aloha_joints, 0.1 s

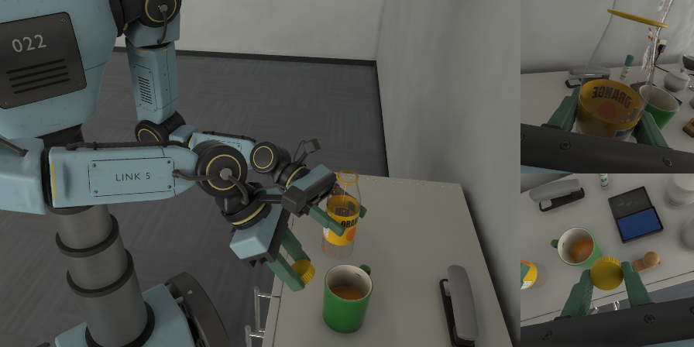R joints 78 -13 -98 59 59 -53 -136, 520 211 168, 44 36 -82, 64 -77 0, 38. L joints -12 -4 25 111 40 -25 142, 450 395 119, 97 17 -18, 17 -98 0, 60. Torso joints 363. Camera 842 -79 674, -66 46 -60, 58 82 -1
[-0.210, -0.064, 0.443, 1.944, 0.701, -0.434, 2.475, 0.54, 1.368, -0.230, -1.710, 1.034, 1.031, -0.917, -2.369, 0.35, 0.363]

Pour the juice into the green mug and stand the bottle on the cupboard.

[-0.224, -0.036, 0.417, 1.891, 0.734, -0.377, 2.459, 0.46, 1.369, -0.229, -1.710, 1.036, 1.031, -0.918, -2.368, 0.26, 0.363]
